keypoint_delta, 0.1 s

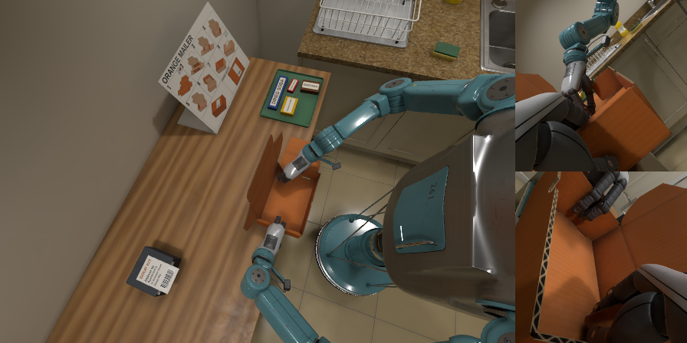R 50 844 321, -29 95 8, -78 -18 -60, 0, tips 13 42 123, 22 57 126, 5 56 126. L 15 829 122, 12 93 34, -30 36 -88, 4, tips 16 -40 122, 22 -59 124, 4 -60 124. Base. Camera 1762, -6 92 38, 100 7 0

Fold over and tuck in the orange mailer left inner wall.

R499501501508501504501500498t501497500i500501499m500501499 L507495520491506473489514467t503472485i498519491m500509495 B500500500
